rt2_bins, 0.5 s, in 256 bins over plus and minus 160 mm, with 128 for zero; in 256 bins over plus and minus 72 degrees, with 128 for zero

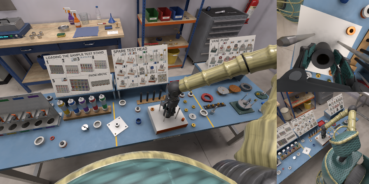R 559 -371 118, 1 -1 -100, 100 -3 1, 56. Head -16 48. Camera 126 -23 885, 64 -19 -74, -28 -96 0

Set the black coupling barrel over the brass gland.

0 127 128 127 128 128 128 93 128 128
